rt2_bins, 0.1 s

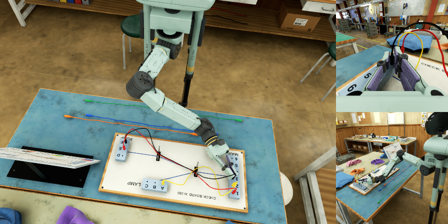R 822 368 872, 81 58 -8, 58 -81 0, 11. Base. Camera 1247 90 1860, -58 -3 -82, -14 99 5

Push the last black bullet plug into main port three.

0 128 128 131 128 128 128 255 128 128 128
